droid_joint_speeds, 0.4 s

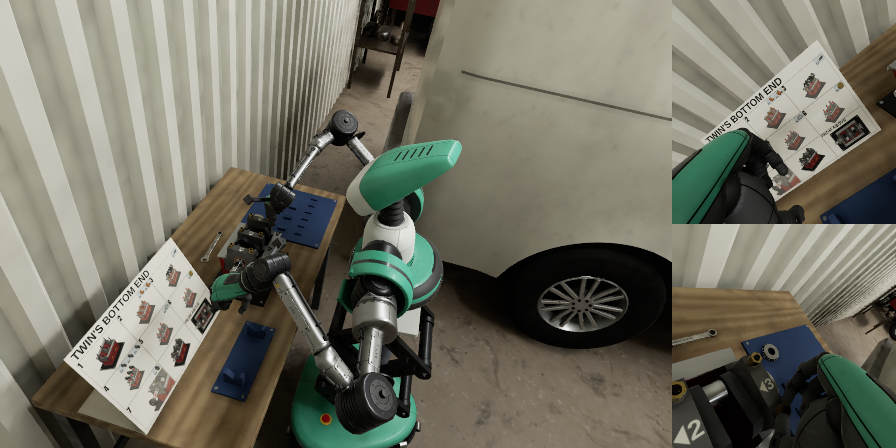R joints 132 27 -118 116 90 -97 140, 446 -120 176, 0 -1 -100, 50 -87 1, 3, tips 17 34 107, 19 58 109, 6 45 63, -10 42 56, -22 42 51. L joints 106 101 -68 134 90 -82 33, 381 340 282, 0 1 -100, -100 1 0, 22, tips 15 -21 124, 15 -72 125, 6 -43 74, -10 -40 66, -21 -39 60. Torso joints 230. Base. Camera 96 935 1112, 9 -77 -63, -96 -23 14

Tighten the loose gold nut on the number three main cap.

[0.00, 0.00, 0.00, 0.00, 0.00, 0.00, 0.00, 0.89, -0.001, -0.012, 0.001, -0.003, 0.012, 0.001, 0.000, 0.000, 0.000, 0.000, 0.000, 0.000, 0.000, 0.000, 0.000, 0.00, 0.00, 0.00, 0.00, 0.00, 0.00, 0.00, 0.77, 0.000, 0.000, 0.000, 0.000, 0.000, 0.000, 0.000, 0.000, 0.000, 0.000, 0.000, 0.000, 0.000, 0.000, 0.000, 0.000, 0.000, 0.000, 0.000]
